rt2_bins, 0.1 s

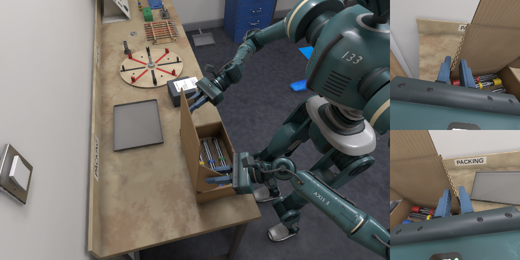R 508 -149 188, 89 33 -30, 35 -94 -1, 18. L 510 151 187, 87 -32 -38, -34 -94 0, 18. Base. Camera 628 501 849, -13 -62 -77, -97 23 -2

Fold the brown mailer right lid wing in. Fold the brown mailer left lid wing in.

0 127 131 128 126 136 117 213 128 126 128 130 134 140 213 128 128 128
